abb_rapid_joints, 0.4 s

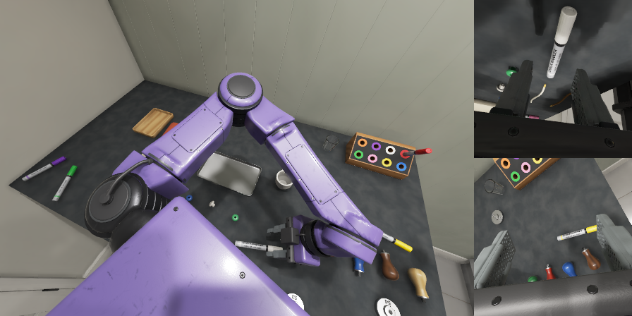R joints 151 79 58 124 77 86 26, 474 -266 1121, 54 25 -80, 0 -95 -30, 94. L joints 100 7 77 117 77 116 9, 231 25 894, -26 43 -87, -85 -53 -1, 46. Torso joints 701. Base. Head 40 55. Camera 105 46 1406, 44 37 -82, 64 -77 0
T_ROB_R: MoveAbsJ [151.1,79.0,57.6,124.1,77.1,86.4,26.0], vmax, fine, tool0;
T_ROB_R: g_MoveTo 94.0;
T_ROB_L: MoveAbsJ [100.4,6.7,76.6,116.6,77.5,116.5,9.0], vmax, fine, tool0;
T_ROB_L: g_MoveTo 45.6;
Set_torso [700.8];
Set_base [0.0,0.0,0.0];
Set_head [40.0,55.0];

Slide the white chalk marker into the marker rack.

T_ROB_L: MoveAbsJ [99.6,6.3,75.9,116.0,77.1,115.8,9.3], vmax, fine, tool0;
Set_base [0.1,0.0,0.0];
